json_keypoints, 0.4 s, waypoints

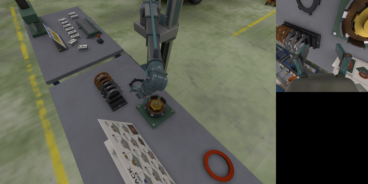R 641 631 121, 18 -43 -89, -16 88 -46, 81. Base. Camera 862 976 735, -33 -49 -81, -82 58 -2
{"arm": {"points": [619.6, 681.9, 227.4, 649.0, 586.2, 144.1, 632.6, 674.9, 98.0]}, "base": [0.0, 0.0, 0.000]}

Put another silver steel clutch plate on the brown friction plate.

{"arm": {"points": [640.0, 664.7, 212.6, 706.5, 560.9, 170.4, 663.4, 613.4, 95.2]}, "base": [0.0, -0.1, 0.000]}
